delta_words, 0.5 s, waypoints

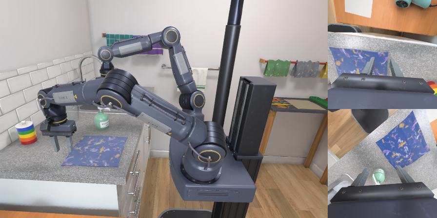R -262 327 875, 1 100 0, -54 0 -84, 82. L -393 453 627, 0 100 0, -100 0 0, 44. Base. Camera 1451, 1 39 92, 100 -3 0

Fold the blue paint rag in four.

R left 44 down 23 near 19 cw 24 close 18 L right 1 down 19 away 5 B500500500
